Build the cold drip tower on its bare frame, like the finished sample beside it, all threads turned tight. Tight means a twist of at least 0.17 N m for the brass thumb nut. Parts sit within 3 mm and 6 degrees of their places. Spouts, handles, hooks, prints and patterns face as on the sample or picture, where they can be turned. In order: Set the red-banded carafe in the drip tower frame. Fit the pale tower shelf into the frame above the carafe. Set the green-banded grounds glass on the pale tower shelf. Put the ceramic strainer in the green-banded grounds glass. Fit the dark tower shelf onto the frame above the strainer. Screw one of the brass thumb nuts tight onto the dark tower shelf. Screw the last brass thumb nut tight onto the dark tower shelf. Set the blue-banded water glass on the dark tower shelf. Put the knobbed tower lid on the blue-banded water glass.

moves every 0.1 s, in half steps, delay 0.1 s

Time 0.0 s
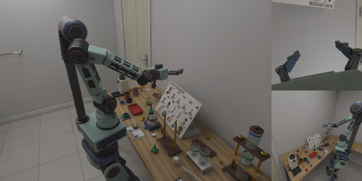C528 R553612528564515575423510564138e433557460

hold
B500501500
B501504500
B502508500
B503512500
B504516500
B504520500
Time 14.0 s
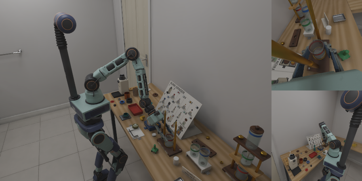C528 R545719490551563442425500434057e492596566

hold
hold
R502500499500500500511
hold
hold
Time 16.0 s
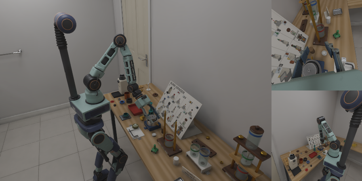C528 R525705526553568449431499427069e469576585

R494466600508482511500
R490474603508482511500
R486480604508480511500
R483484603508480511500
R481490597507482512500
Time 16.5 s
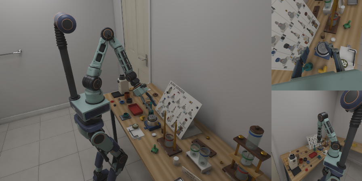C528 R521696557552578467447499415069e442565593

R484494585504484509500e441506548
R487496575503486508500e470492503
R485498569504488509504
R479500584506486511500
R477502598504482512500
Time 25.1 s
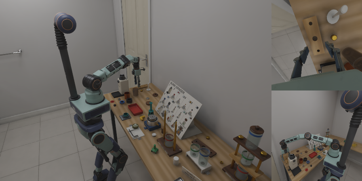C528 R495727708500600501540501409072e469632628

R500526500
R500516500
hold
hold
R500500500500500500472
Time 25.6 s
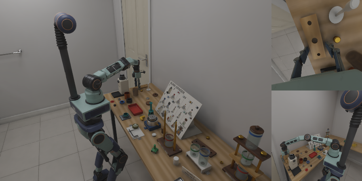C528 R495734708500600501541501409072e468636629

hold
hold
hold
hold
hold
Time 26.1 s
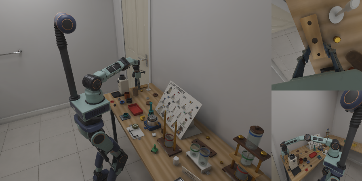C528 R495734708500600501541501409055e468636629

hold
hold
R500482500
R502462499
R501438492500502500500
R501422482500504500500
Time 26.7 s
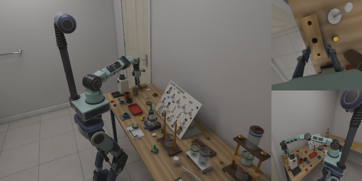C528 R495728708500600501540501409055e469633628

R501412464500508500500e513408465
R500412447498510501500
R501416432498514501500
R502424423500516500500
R504432416500516500500
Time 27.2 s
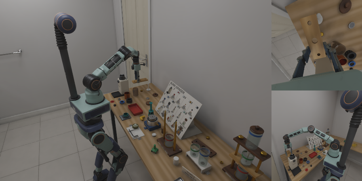C528 R495703692501600502530501405055e474602611

R503438412498518501500
R505446408497520502500
R509452403497520502500
R511460399498520501500e498442416
R511466399498520501500
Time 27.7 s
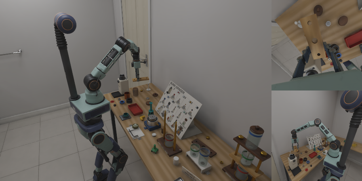C528 R497689667502600501512501401055e473582589

R511474396498522501500
R511478396500522503500e488462418
R514480393500520503500e487466417
R516480392500522503500e482470421
R514482393497522502500e476472423
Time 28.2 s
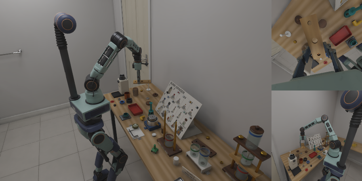C528 R500683640501600501494501400055e469572571

R513484395498520501500e476478425
R514484393498522501500e472480423
R513482392498522501500e474488419
R513482392498522501500e474494417
R514482393498520501500e465490428
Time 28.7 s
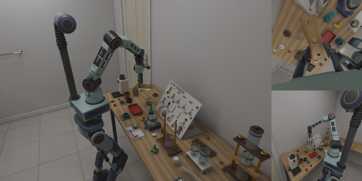C528 R503678611500600501474501404055e461566549

R513482395498520501500e462494434
R513482395498522501500e465500428
R513482392498522501500e463504432
R514482393497522500500e457498447
R516484395497522500500e454494462
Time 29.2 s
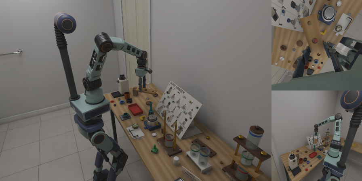C528 R507673581500600501455501411055e450565528

R516484395497522500500e454494470
R516484392498522501500e457498473
R516482392500522500500
R516484395499520498500
R517486394497520500500
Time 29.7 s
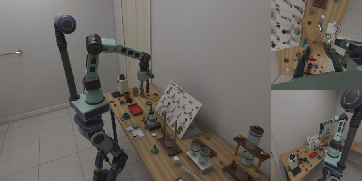C528 R511668552501600501437501422055e438564518

R517488397498522501500
R520488394498522501500
R520488394497522500500e491510479
R520488394499522498500e495510481
R521490396499522498500
